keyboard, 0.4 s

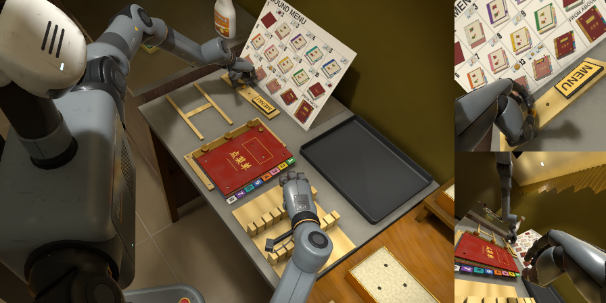R 148 890 557, -4 77 64, -5 -64 77, 12, tips 17 32 123, 25 61 125, 6 61 124, -14 61 121. L 51 1020 1096, -1 100 0, -83 -1 -56, 4, tips 17 -31 108, 25 -59 109, 6 -44 67, -13 -41 59. Base. Camera 1042, -1 79 61, 100 1 0

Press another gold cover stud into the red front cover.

R> x1 L> d26 r24 s66 x4 middle 0 0 -2 ring 0 -1 -1
